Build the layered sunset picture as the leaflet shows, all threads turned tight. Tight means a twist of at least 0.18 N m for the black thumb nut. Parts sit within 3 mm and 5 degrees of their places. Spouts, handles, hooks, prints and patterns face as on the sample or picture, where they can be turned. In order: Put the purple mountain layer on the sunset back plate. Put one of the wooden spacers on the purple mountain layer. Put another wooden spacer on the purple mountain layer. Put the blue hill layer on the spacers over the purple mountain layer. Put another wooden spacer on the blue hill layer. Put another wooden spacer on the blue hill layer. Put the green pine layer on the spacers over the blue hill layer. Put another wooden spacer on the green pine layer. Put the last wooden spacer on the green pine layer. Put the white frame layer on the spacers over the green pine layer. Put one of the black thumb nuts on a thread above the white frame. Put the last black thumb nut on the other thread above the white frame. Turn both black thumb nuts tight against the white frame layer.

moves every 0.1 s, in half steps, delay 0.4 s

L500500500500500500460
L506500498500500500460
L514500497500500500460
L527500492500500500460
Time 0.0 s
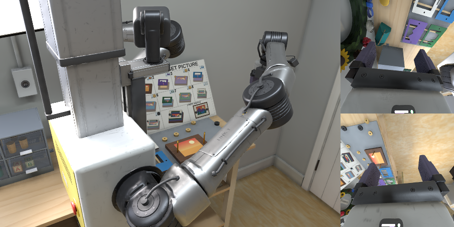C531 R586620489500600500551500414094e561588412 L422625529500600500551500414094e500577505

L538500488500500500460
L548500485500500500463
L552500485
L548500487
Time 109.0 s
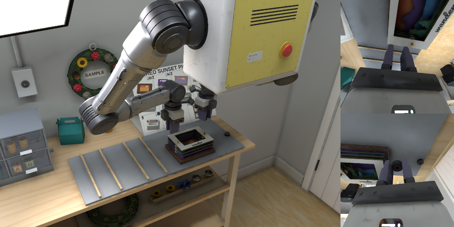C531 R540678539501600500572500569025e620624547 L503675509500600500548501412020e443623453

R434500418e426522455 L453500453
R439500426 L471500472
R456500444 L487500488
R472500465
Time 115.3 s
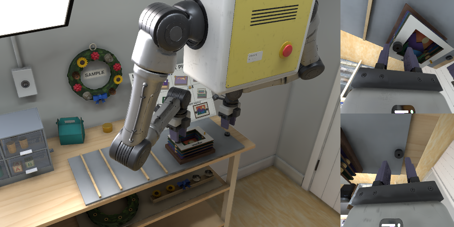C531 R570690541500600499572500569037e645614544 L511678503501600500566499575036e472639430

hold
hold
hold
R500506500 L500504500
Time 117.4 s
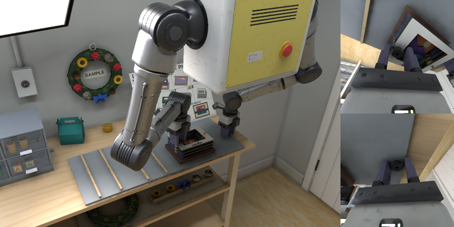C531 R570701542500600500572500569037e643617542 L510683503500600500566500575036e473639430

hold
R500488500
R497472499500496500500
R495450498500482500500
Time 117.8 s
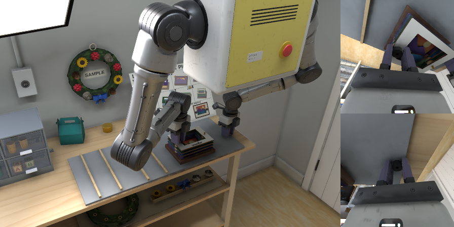C531 R570701542500600500572500569025e643617542 L510683503500600500566500575024e473639430

R488432491500466500500
R480424486500444500500
R476428481500424500500
R472446481500414500500
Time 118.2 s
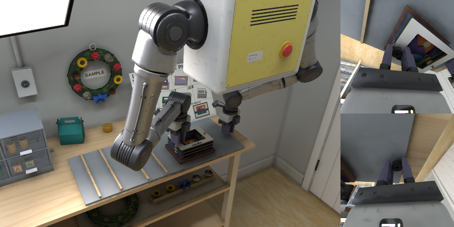C531 R570697541500600500570500571025e643616542 L510683503500600500566500575024e473639430

R471468479499412498500
R470486477499412498500
R470496477500412500500e458496530
R471500479498412501500e456494531
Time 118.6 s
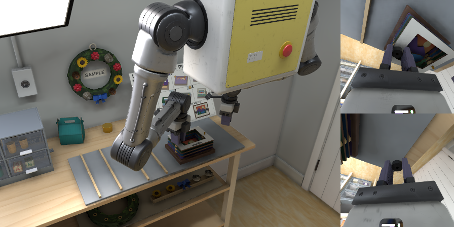C531 R565681538500600500530500595025e643611549 L510683503500600500566500575024e473639430

R471500479500412500500e455496529
R471500479500412500500
R471500479500412500500
R471500479500412500500
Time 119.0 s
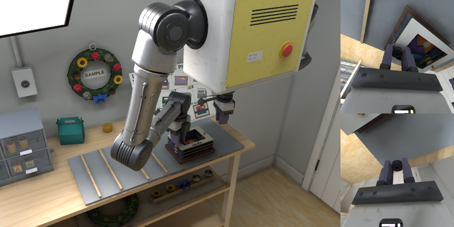C531 R558678533500600500457500590025e633609557 L510683503500600500566500575024e473639430

R473500478500412500500
R471500479498412501500
R471500479498412501500
R471498479500412500500
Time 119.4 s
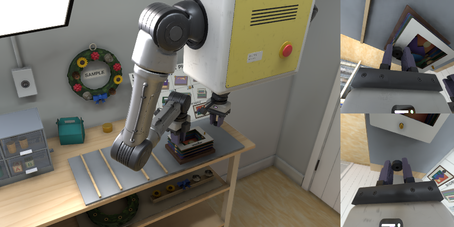C531 R553679529500600500414500551025e625609561 L510683503500600500566500575024e473639430

R471498479500412500500
R471500479500416500500e431480521
R476500481500424500500e434478518
R482498485500442500500
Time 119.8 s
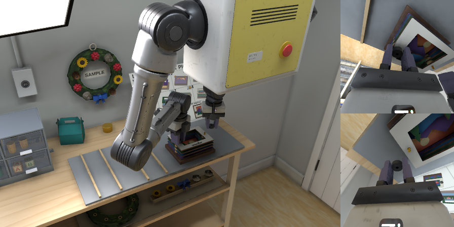C531 R546679524500600500401500487025e613607566 L510683503500600500566500575024e473639430

R488498491500464500500
R494500496500484500500
hold
R500500500500500500500
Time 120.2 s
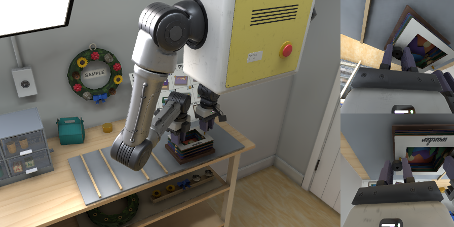C531 R540679519500600500428500430025e596602571 L510683503500600500566500575024e473639430

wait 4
R500502500
R500506500500498500500
R500508500
R500510500
R500510500
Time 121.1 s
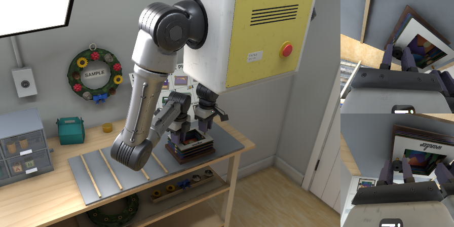C531 R540679519500600500434500425025e594602571 L510683503500600500566500575024e473639430

R499510498
R499510498
R500512500
R500510500
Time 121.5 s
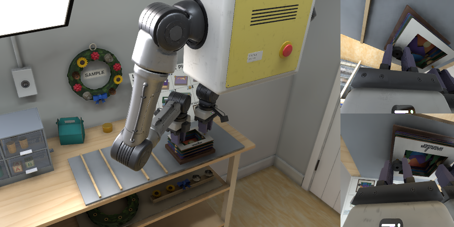C531 R540680519500600500434500425025e594602571 L510683503500600500566500575024e473639430

R500506500
hold
R500500500
hold
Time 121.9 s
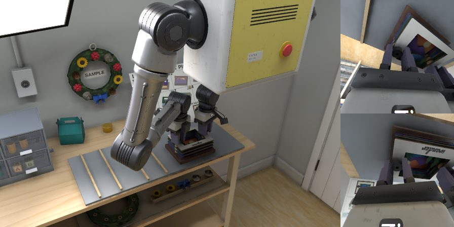C531 R540683518500600500434500425025e594604570 L510683503500600500566500575024e473639430

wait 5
R500500500498506501500 L500500500500506500500
R500500500498518501500 L500500500500518500500
R500500500498556501500 L500500500500556500500
R500500500498596501500 L500500500500596500500
R499500498498614501500 L500500500500614500500
R499500498498616501500 L500500500500616500500
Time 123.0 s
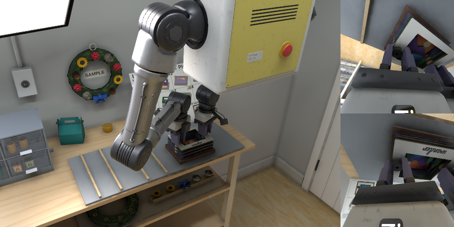C531 R540683519500600500433500426025e594604570 L510683503500600500567500574024e473639430

R499500498501618502500 L500500500500616500500e437468555
R499500498501618502500 L500500500500616500500
R497500499498616501500 L500500500500618500500
R498500501500616500500 L500500500498618501500
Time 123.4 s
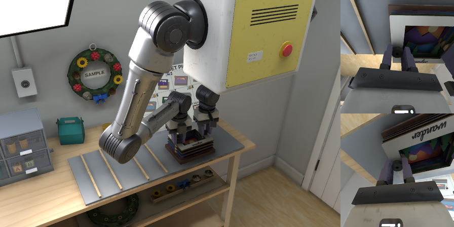C531 R540683519500600500403500478025e602611564 L510683503500600500598500522024e462636437

R498500501501616502500 L500500500498616501500
R499500498500616500500 L500500500500616500500
R499500498500618500500 L500500500500616500500
R497500499500618500500e520530439 L500500500498616501500
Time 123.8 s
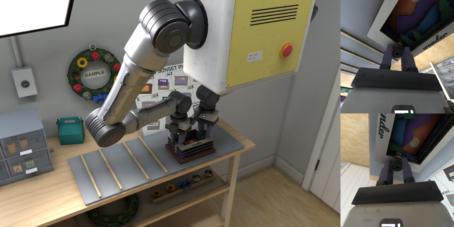C531 R540683519500600500421500561025e611620554 L510683503500600500579500439024e450629448

R499500498500616500500 L500500500498618501500
R498500501500616500500 L500500500498618501500
R499500498500616500500 L500500500498616501500e486454567
R499500498500616500500 L500500500498616501500
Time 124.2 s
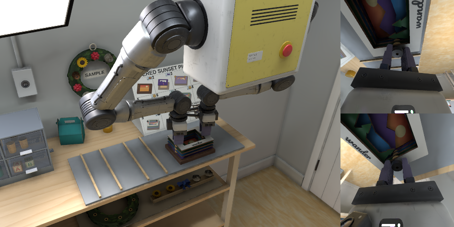C531 R540683519500600500508500600025e619629538 L510683503500600500492500400024e441619463

R499500498500616500500 L500500500498616501500
R499500498500608500500e497520422 L500500500498608501500
R500500500500568500500 L500500500500568500500
R500500500500524500500 L500500500500524500500
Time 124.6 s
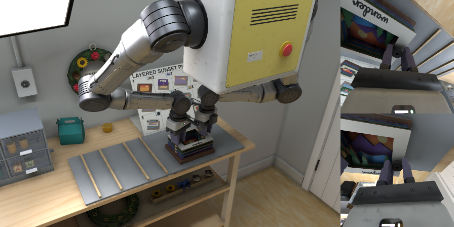C531 R540683519500600500575500566025e621634526 L510683503500600500425500434024e438611473

R500500500500504500500
hold
R500500500500500500510 L500500500500500500510
R500500500500498500509 L500500500500498500508
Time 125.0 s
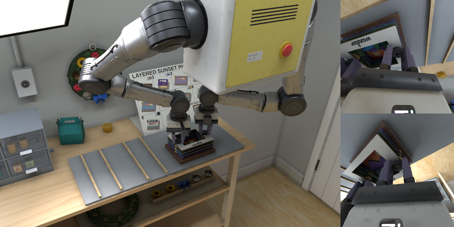C531 R540683519500600500600500499025e621638511 L511683503500600500400500501024e438603485

R500500500500494500500 L500500500500496500500
R500500500500492500500 L500500500500492500500
R500500500500484500500 L500500500500484500500
R500500500500446500500 L500500500500446500500
R500500500500406500500 L500500500500406500500
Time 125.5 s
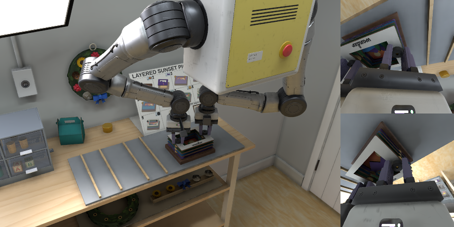C531 R540683519500600500600500498025e621638510 L511683503500600500400500502024e438603485

R500500500500388500500e498474588 L500500500500388500500
R500500500500384500500 L500500500501384502500
R501500502500384500500 L500500500501384502500
R500500500500384500500 L500500500500384500500
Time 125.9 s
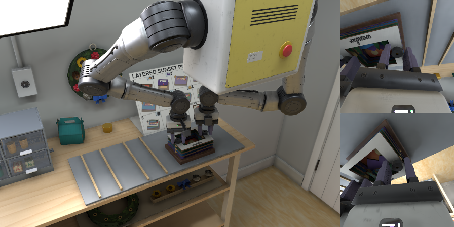C531 R540683518500600500598500518034e621638515 L510683503500600500402500482032e438605482

R500500500500384500500 L500500500500384500500
R498498501500382500500 L500502500500382500500
R500500500499384498500 L502502499500384500500
R500500500499384498500 L500500500501384502500
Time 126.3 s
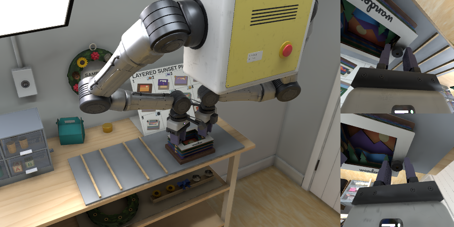C531 R540683518500600500540500591034e619630536 L511683503500600500459500409032e440617465

R500500500500384500500e469460560 L500500500501384502500e535532449
R500498500498384501500 L502500499500384500500
R500498500500384500500 L500500500500384500500
R499500498500382500500 L500500500501384502500
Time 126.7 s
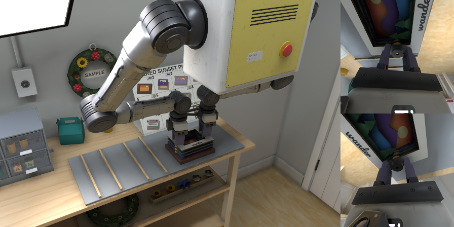C531 R540683518500600500465500594034e616625546 L511683503500600500535499406032e445624455

R499500498500382500500 L500500500501384502500
R499500503500384500500 L500500500503384501500e559528453
R500500500500384500500 L500500500503384501500
R500500500500392500500 L500500500500392500500
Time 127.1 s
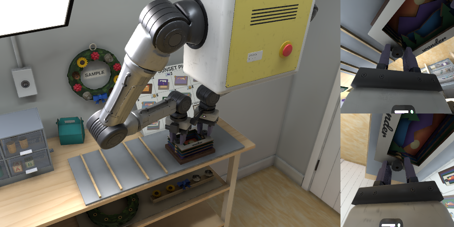C531 R540683519500600500406500533034e608616558 L510683503500600499594499467032e454631444

R500498500500432500500 L502500499500432500500
hold
hold
L501500502500500500500
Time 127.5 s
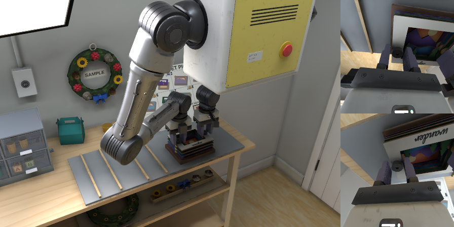C531 R540683518500600500415500448034e598607567 L510683503500600500586500552032e467638433

R500500500500500500500 L501500502
R500500500500500500483 L500500500500502500484
R500500500500506500500 L500500500500506500500
R498500501500520500500 L500500500500518500500
